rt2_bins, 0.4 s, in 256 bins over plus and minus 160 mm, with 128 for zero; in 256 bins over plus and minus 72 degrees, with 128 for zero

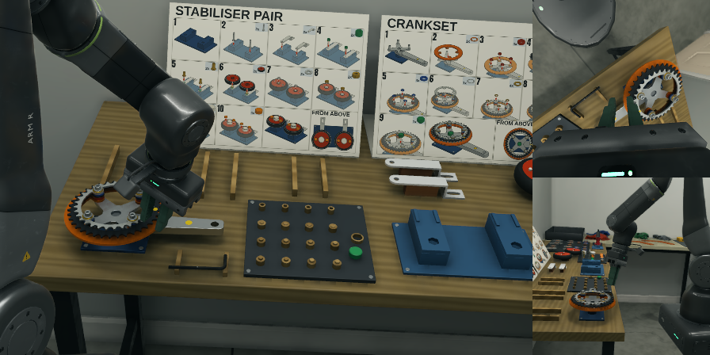R 363 -170 94, 23 20 -95, 53 80 29, 19. Base. Camera -441 -231 737, 81 -11 -57, -10 -99 5

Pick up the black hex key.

0 104 102 113 139 122 85 211 128 128 128
